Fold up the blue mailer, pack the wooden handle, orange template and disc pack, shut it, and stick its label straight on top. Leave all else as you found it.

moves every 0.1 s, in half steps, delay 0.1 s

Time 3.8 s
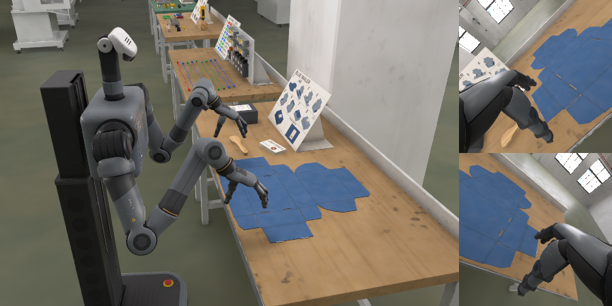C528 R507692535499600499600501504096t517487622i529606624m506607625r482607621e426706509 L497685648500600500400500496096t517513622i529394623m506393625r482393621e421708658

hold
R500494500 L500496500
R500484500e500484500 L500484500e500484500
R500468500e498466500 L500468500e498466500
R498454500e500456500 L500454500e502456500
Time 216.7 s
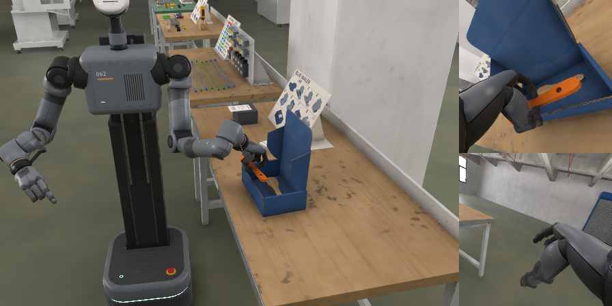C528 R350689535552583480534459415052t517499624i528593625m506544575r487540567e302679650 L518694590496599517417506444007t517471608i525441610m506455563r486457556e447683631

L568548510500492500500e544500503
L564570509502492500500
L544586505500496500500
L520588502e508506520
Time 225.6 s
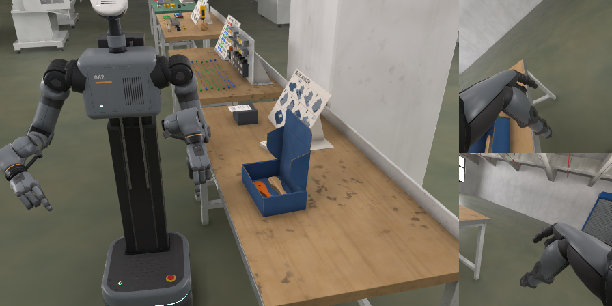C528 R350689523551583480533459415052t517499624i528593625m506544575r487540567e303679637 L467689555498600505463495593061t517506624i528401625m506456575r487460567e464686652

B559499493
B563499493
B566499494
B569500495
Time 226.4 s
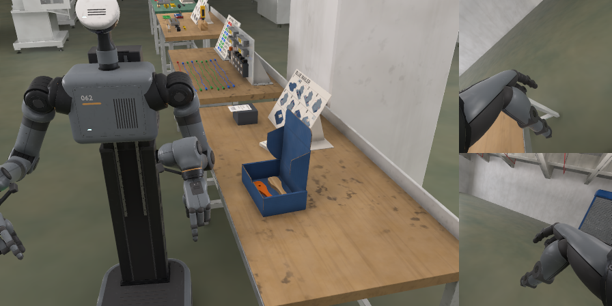C528 R351689468551583478530459414052t517499624i528593625m506544575r487540567e308679586 L469689497498600505467494594061t517506624i528401625m506456575r487460567e469686594

B558500495
B553500497
B546500496
B539500496
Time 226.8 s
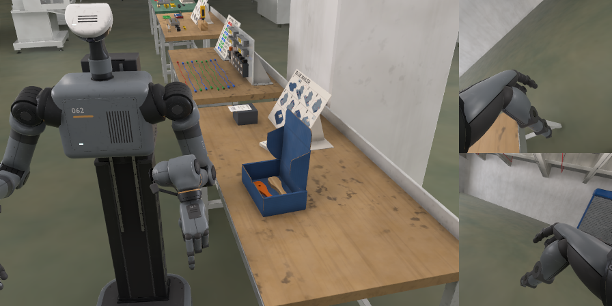C528 R350689443550583477529459413052t517499624i528593625m506544575r487540567e309679561 L468689470498600505468494595061t517506624i528401625m506456575r487460567e470686567

B531500497
B521500497
B512500498
B504500501
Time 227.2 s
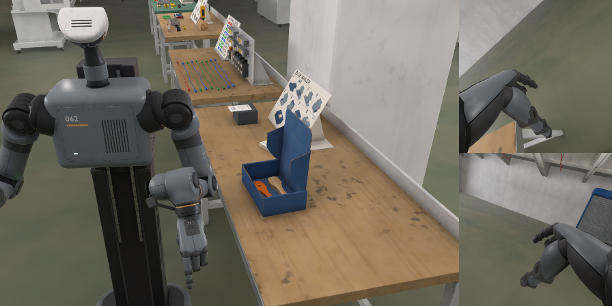C528 R349689430550583477528459413052t517499624i528593625m506544575r487540567e310679548 L468690455498600506469494595061t517506624i528401625m506456575r487460567e471686552

B500500505
B499500511
B500500518
B500500524
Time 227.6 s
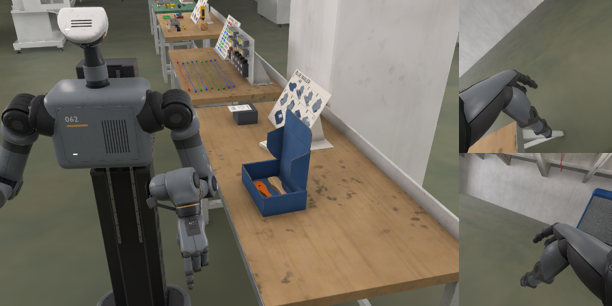C528 R351689429550583477529459414052t517499624i528593625m506544575r487540567e310679546 L469689455498600505468494595061t517506624i528401625m506456575r487460567e471686552

B500500529
R502500500 B500500535
L502498502 B500500540
B500500545
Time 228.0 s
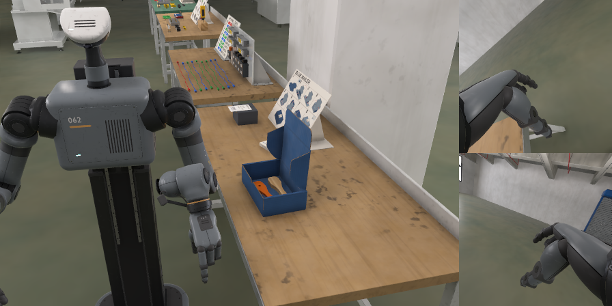C528 R362689425552583481536459416052t517499624i528593625m506544575r487540567e312679539 L478689461497600505460494592061t517506624i528401625m506456575r487460567e472686558

R502500500 B500500550
B500500555
L500500502 B500500561
B500500564
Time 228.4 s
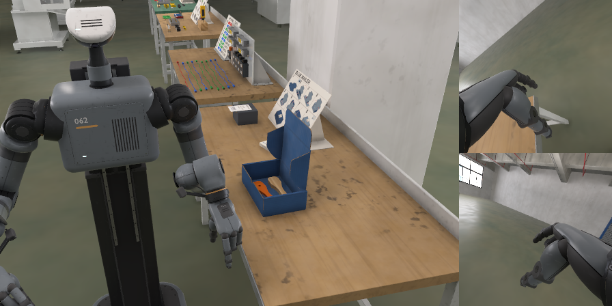C528 R383689421554583489548459423052t517499624i528593625m506544575r487540567e316679526 L492689474497600505447494585061t517506624i528401625m506456575r487460567e471686569

B500500568
B500500571
R502500500 B500500576
B500500579
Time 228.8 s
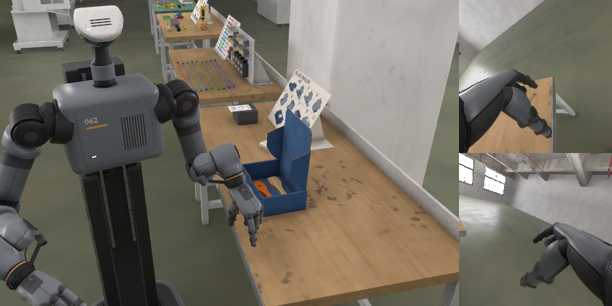C528 R411689421555583500563459434052t517499624i528593625m506544575r487540567e324679510 L507689495496600504431494572061t517506624i528401625m506456575r487460567e467686583

L502500502 B500500580
B500500583
B500500583
B500500585
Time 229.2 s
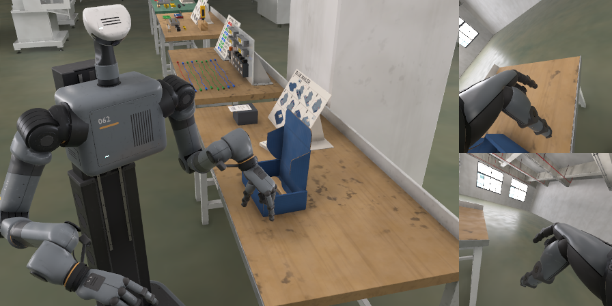C528 R444689428554583514577459451052t517499624i528593625m506544575r487540567e338679493 L519689523495600503416494554061t517506624i528401625m506456575r487460567e460686599

B500500586
B500500587
B500500587
B500500585
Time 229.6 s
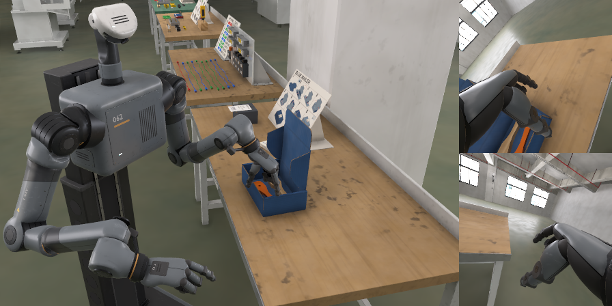C528 R476689444548583527587459472052t517499624i528593625m506544575r487540567e357679480 L524689555494600501405494530061t517506624i528401625m506456575r487460567e447686613

B500500584
B500500583
B500500581
B500500578
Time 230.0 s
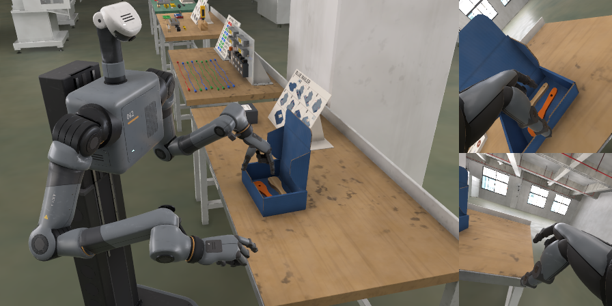C528 R502689467540583538591459495052t517499624i528593625m506544575r487540567e378679472 L521689587494600500400494505061t517506624i528401625m506456575r487460567e432686624

B500500575
B500500572
B500500569
B500500566
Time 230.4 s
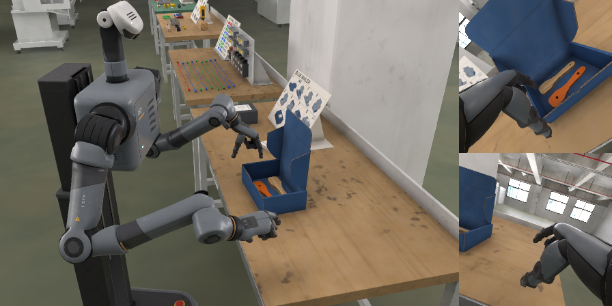C528 R520689493530583546590459516052t517499624i528593625m506544575r487540567e398679470 L512689614494600499402494483061t517506624i528401625m506456575r487460567e416686630

B500500561
R500498498 L500500498 B500500555
B500500550
B500500545
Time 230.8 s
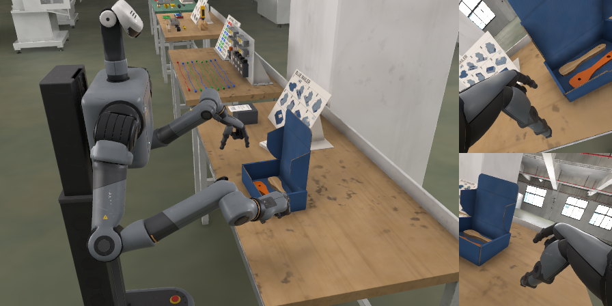C528 R531689517521583551585459532052t517499624i528593625m506544575r487540567e415679471 L499689634495600497407494465061t517506624i528401625m506456575r487460567e403686632

B500500540
B500500535
B500500529
R498500498 B500500523
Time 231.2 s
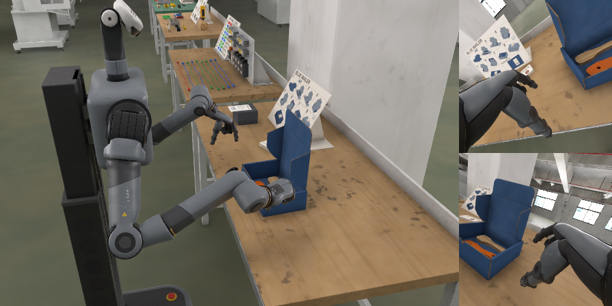C528 R535689533514583553581459542052t517499624i528593625m506544575r487540567e426679474 L489689646495600497412494453061t517506624i528401625m506456575r487460567e394686632

B500500517
L502500498 B500500511
R500500498 B500500505
hold
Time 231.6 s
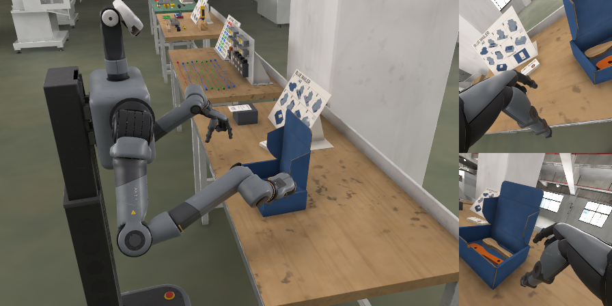C528 R536689541512583554578459547052t517499624i528593625m506544575r487540567e430679475 L484689651495600497415494448061t517506624i528401625m506456575r487460567e390686631

hold
L535506525500498498500
L573510552502496498500
L589512562502494498500
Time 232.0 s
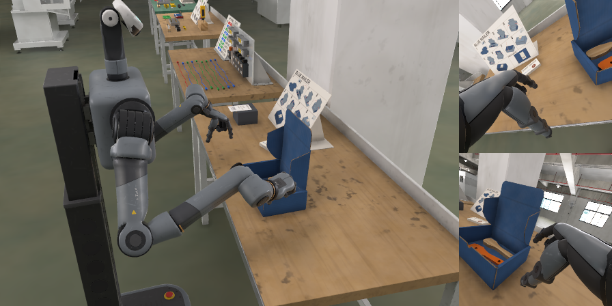C528 R536689541511583554578459547052t517499624i528593625m506544575r487540567e430679475 L487690653496600497415495448061t517506624i528401625m506456575r487460567e392686632

L589514562502494498500
L589512562502496496500
L587510562504496496500
L585512562504494496500
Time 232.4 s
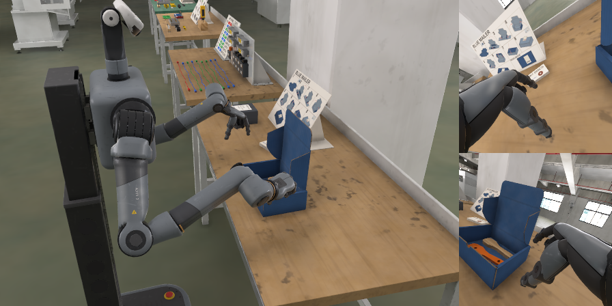C528 R536689541511583554578459547052t517499624i528593625m506544575r487540567e430679475 L507693666497600497417496445061t517506624i528401625m506456575r487460567e409684639

L587512562502494496500
L589512562502494494500
R500500502 L587514562504494494500
L581522558504494496500
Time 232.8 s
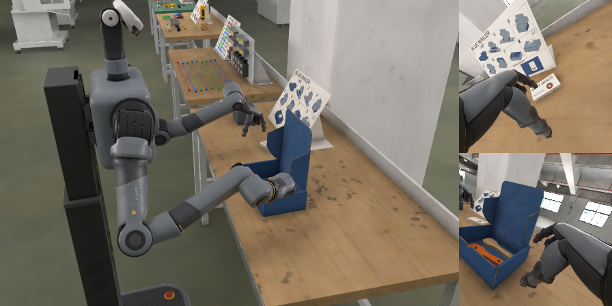C528 R536689541512583554578459547052t517499624i528593625m506544575r487540567e430679475 L525695679499600499419498441061t517506624i528401625m506456575r487460567e425679645

L575532550504496496500
L569548540502496496500
L559558531
L534540517
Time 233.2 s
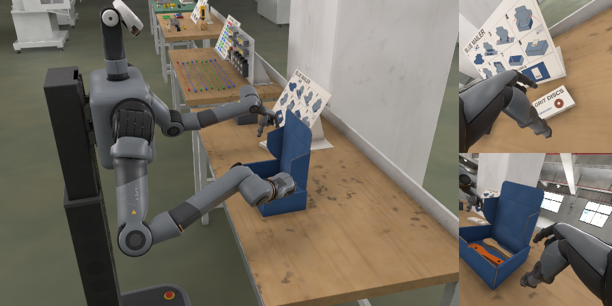C528 R536689541512583554578459547052t517499624i528593625m506544575r487540567e430679475 L542703690500600500421500439061t517506624i528401625m506456575r487460567e438670648

hold
L500500500
hold
L500504500
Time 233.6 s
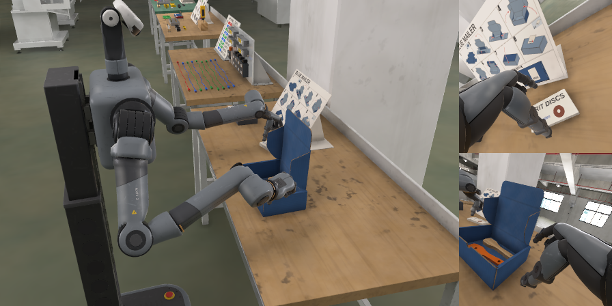C528 R536689541511583554578459547052t517499624i528593625m506544575r487540567e430679475 L546708692501600500421501438061t517506624i528401625m506456575r487460567e442668648

L502526500
L500548500
L500556500
L500552500
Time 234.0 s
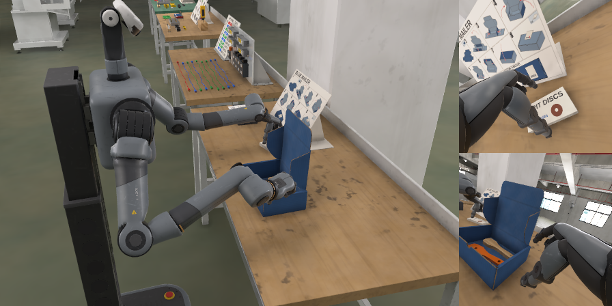C528 R536689541511583554578459547052t517499624i528593625m506544575r487540567e430679475 L546713692501600501421501438061t517506624i528401625m506456575r487460567e442668647

R500500498 L502540498
L500528500
L500514500
hold
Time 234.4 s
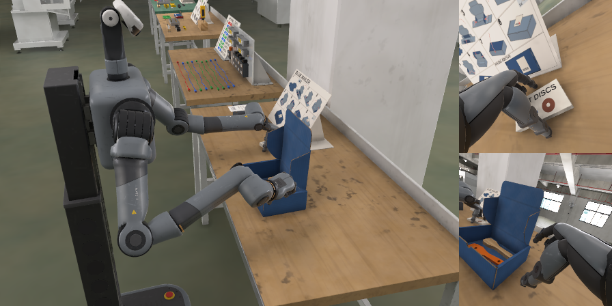C528 R536689541511583554578459547052t517499624i528593625m506544575r487540567e430679475 L547722692501600501421501439062t516507624i528401625m506456575r487460567e443669646

hold
hold
L498506502t501499500
L498504502t501498500
hold
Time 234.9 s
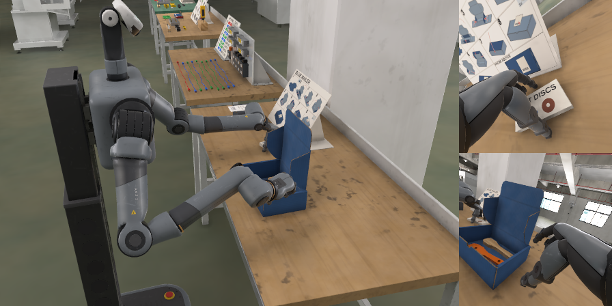C528 R536689541511583554578459547052t517499624i528593625m506544575r487540567e430679475 L547722692501600500421501439062t516507624i528401625m506456575r487460567e443668646

L498504502i500500499
hold
R500500502
Lt500494500i499504500
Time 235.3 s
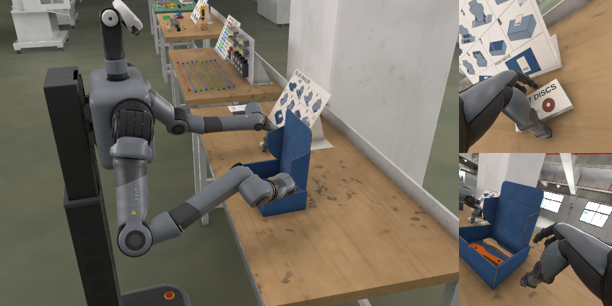C528 R536689541511583554578459547052t517499624i528593625m506544575r487540567e430679475 L546722692501600500421501439062t517507623i528402625m506456575r487460567e443668646

Lt500493500i499508500
Lt500492501
Lt500491500i499507497
Lt500492499i499507494
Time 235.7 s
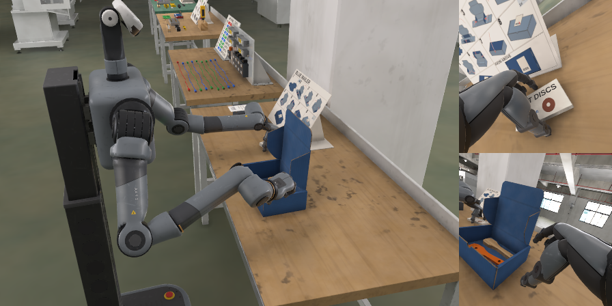C528 R536689541512583554578459547052t517499624i528593625m506544575r487540567e430679475 L546721692501600500421501439056t517504623i528408624m506456575r487460567e443668646

Lt500492498i500506493
Lt500491494i500505493
Lt500493493i500504493
Lt500494493i500504495
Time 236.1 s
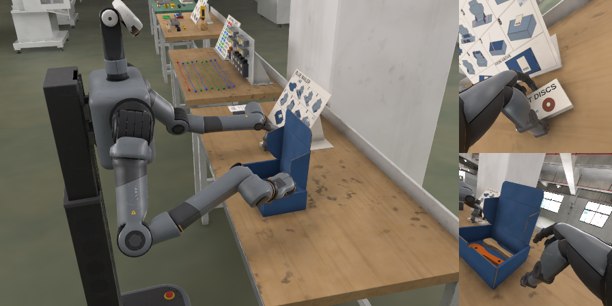C528 R536689541511583554578459547052t517499624i528593625m506544575r487540567e430679475 L546721692501600500421501439044t517496621i527416617m506456575r487460567e443668646

Lt500495502i499505501m500500499r500500499
Lt501490504i499511502m500500497r500500497
Lt501485504i499515501
Lt502484501i499515498m500500497r500500497
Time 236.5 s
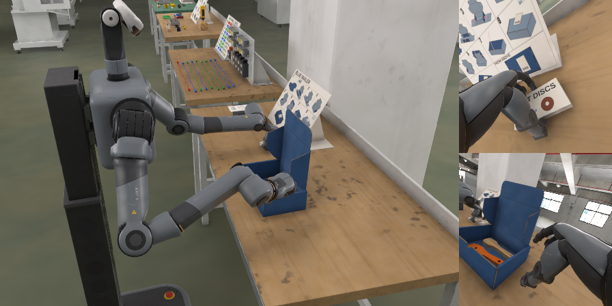C528 R536689541511583554578459547052t517499624i528593625m506544575r487540567e430679475 L546722692501600501421501438040t516493619i527417616m506456574r487460566e443669646

L500504500t502484498i499515496m500500497r500500497
L498504500m500500497r500500497
Lm500500497r500500497
hold
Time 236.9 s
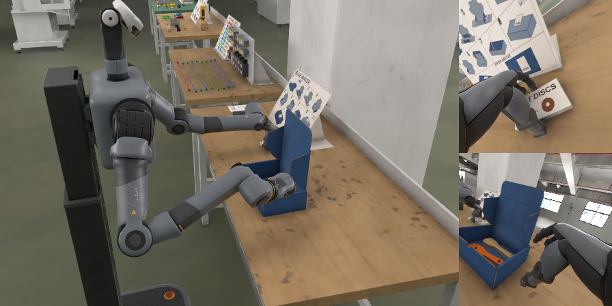C528 R536689541511583554578459547052t517499624i528593625m506544575r487540567e430679475 L546722692501600500421501438039t516493619i527418616m506456570r487460562e443669646

Lm500500497r500499497
L496494500
L496486500
L496476500m500500497r500499498
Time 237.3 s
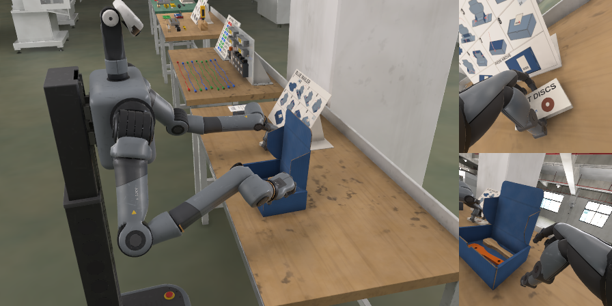C528 R536689541511583554578459547052t517499624i528593625m506544575r487540567e430679475 L546721692501600500421501438040t516493619i527418615m506456566r487459558e442669646

L494472498
L494480500
L498492500
hold
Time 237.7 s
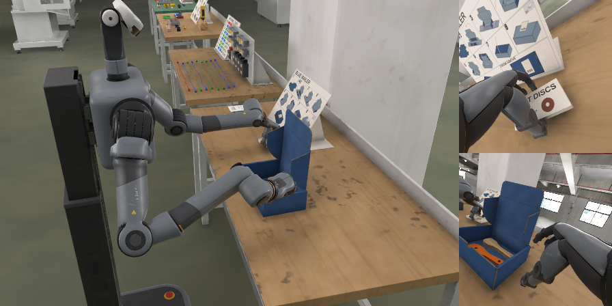C528 R536689541511583554578459547052t517499624i528593625m506544575r487540567e430679475 L545717692501600501421501438040t516493619i527418615m506456564r487458556e441670646

hold
L478468478500504500500e468518503
L453436457500506498500
L437430449500506498500
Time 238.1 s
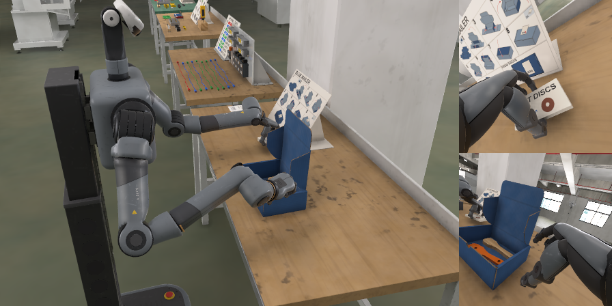C528 R536689541511583554578459547052t517499624i528593625m506544575r487540567e430679475 L542713689501600501420502440040t516493619i527418615m506456564r487458556e438671647

L437440443500506500500
L441452433500508500500t504483499m500499500r500499500
R502500500 L444462427500508500500
L444470421500510500500
